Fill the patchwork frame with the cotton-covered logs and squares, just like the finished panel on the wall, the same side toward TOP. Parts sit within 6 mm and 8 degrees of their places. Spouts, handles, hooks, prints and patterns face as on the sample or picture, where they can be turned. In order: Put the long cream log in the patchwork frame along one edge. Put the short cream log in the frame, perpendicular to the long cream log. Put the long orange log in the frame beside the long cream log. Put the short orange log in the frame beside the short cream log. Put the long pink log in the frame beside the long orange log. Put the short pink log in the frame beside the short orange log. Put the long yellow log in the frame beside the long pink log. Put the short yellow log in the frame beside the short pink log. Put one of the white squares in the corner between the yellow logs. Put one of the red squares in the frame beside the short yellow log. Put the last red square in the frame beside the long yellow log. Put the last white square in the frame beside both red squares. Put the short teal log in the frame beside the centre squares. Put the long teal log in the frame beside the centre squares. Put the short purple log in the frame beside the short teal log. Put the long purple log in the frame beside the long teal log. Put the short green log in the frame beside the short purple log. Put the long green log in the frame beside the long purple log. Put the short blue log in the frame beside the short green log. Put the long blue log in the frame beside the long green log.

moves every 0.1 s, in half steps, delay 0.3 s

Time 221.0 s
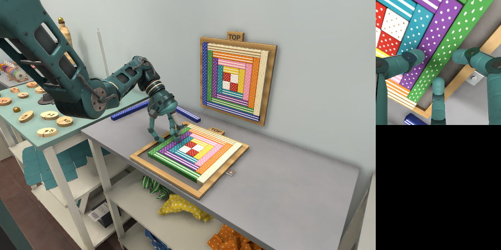C531 R482611415516598488424520562042t500470652i526515653m474515653e440553370

R492494506
R496484507
R501474508500498500500
R510468525500494503500
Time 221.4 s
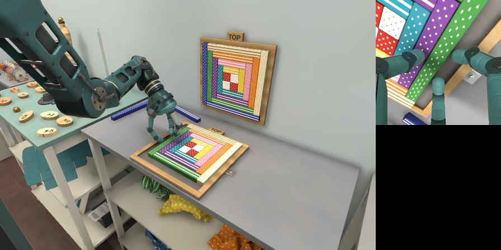C531 R480611416516598488424520562042t500470652i526515653m474515653e439553371

R520462547503490505500
R532456573506486505500
R540452591508482507500
R543448602509480508500
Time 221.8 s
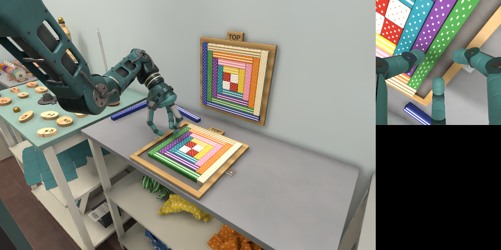C531 R481605420515598489422519560043t500470652i526515653m474515653e440552373

R542446604509478508500
R542444604510478506500
R542448598509478505500
R537454586509482505500
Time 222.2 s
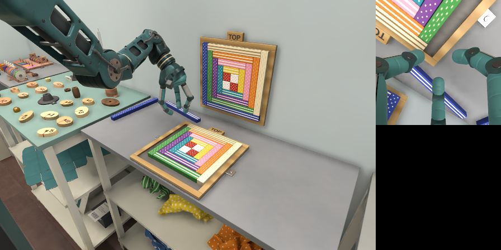C531 R489594440511599495414511550043t500470652i526515653m474515653e446542387

R527466566507486504500
R517480539
R507492517503496500500
R502498504
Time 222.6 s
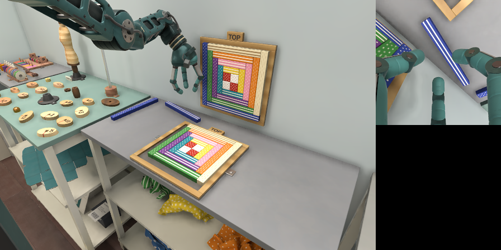C531 R497584460506600502407505537043t500470652i526515653m474515653e454524402

hold
hold
R500500500
hold
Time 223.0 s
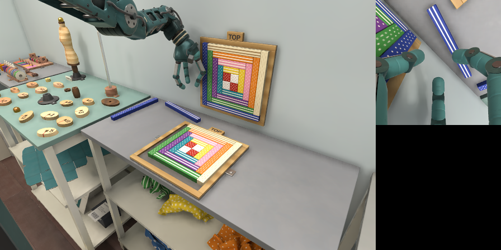C531 R499582464506600504406504534043t500470652i526515653m474515653e456516406

R500508500e498510499
R500522500e498524499
R500538500e498538499
R500548500e500544500
R500556500e502542501
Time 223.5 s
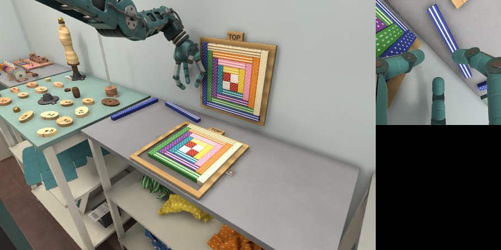C531 R499584464506600504406504535043t500470652i526515653m474515653e456517406

R500552500e502540501
R500546500e500542500
R500544500e500544500
R500542500e500546500
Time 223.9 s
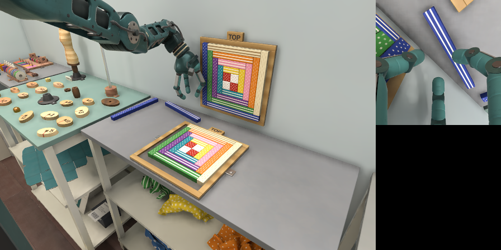C531 R499594464506600504406504534043t500470652i526515653m474515653e456525406

R502542501e500546500
R500540500e500548497
R500532500e500550497
R500520500e498532496
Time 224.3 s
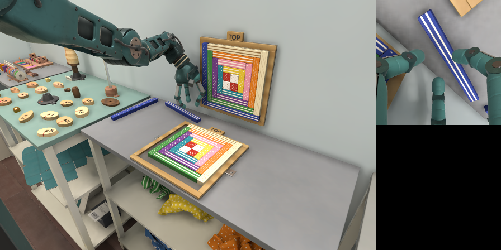C531 R499604464506600504406504534043t500470652i526515653m474515653e456535406

hold
hold
hold
hold
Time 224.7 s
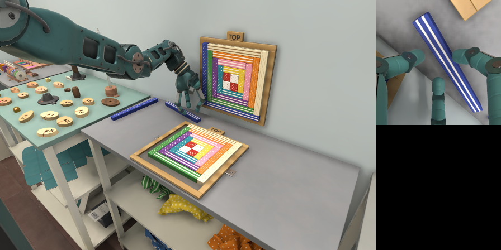C531 R499610464506600504406504535043t500470652i526515653m474515653e456544406

R500504500
R498508499
R498514499503502500500
R497520500t500503500i497498500m503499500
R500520500t500505500i495497500m504497500
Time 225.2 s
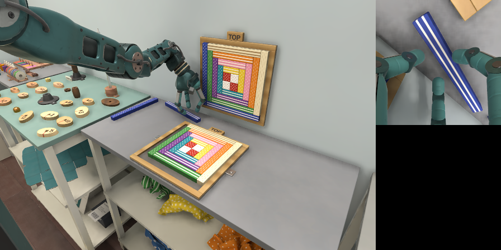C531 R499610464506600504406504535043t500470652i526515653m474515653e456543406

R500514500t500505500
Rt500505500i495497500m505497500
Rt500502500i498499500m502499500
Rt500503499i495497498m504498498
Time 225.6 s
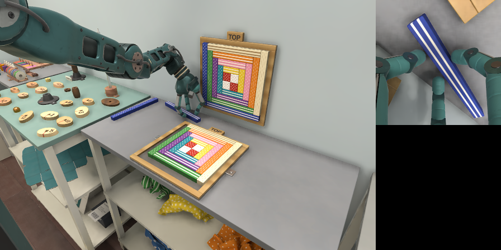C531 R498614464506600505407504535038t500473652i524514653m476514653e456543406

Rt500506497i491495496m508496496
R502496501t500507497i490494495m509495496
R500490500
R498472496
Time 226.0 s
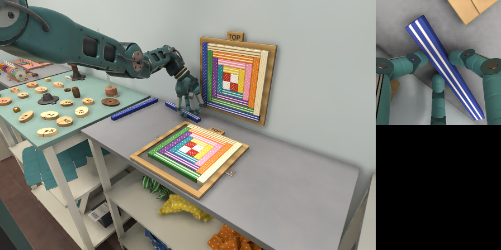C531 R498614463506600505407504535031t500476652i521512653m480512652e456543406

R498460487
R498462469501498498500
R497472449503496497500t500507497i489494495m508495496
R494486428503494497500t500508497i488493494m510494495
